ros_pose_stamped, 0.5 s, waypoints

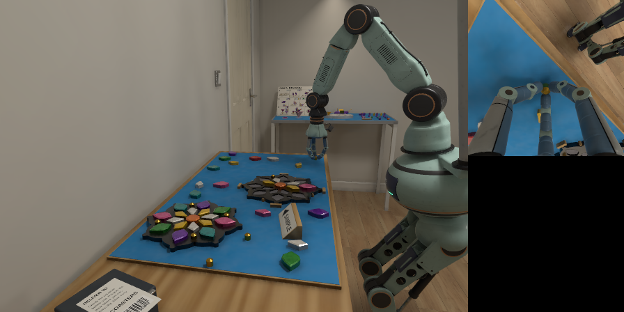R 330 -186 47, -1 0 -100, -26 97 0, 13, tips 0 -15 147, 12 7 147, -13 7 147. Base. Camera 359 1228 433, 24 -94 -26, -97 -24 -3
pose: {position: {x: 0.3296, y: -0.1856, z: 0.0466}, orientation: {x: 0.131, y: -0.991, z: -0.001, w: 0.006}}
gripper: {position: 0.0129}
thumb: {thumb_x: 0.0000, thumb_y: -0.0148, thumb_z: 0.1466}
index: {index_x: 0.0123, index_y: 0.0068, index_z: 0.1471}
middle: {middle_x: -0.0127, middle_y: 0.0069, middle_z: 0.1471}
base: {forward: 0.0000, left: 0.0000, turn_left: 0.000}

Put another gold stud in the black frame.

pose: {position: {x: 0.3427, y: -0.0796, z: 0.0741}, orientation: {x: 0.111, y: -0.994, z: 0.002, w: 0.004}}
gripper: {position: 0.0000}
thumb: {thumb_x: 0.0000, thumb_y: -0.0129, thumb_z: 0.1458}
index: {index_x: 0.0086, index_y: 0.0050, index_z: 0.1454}
middle: {middle_x: -0.0090, middle_y: 0.0052, middle_z: 0.1454}
base: {forward: 0.0001, left: 0.0000, turn_left: 0.000}
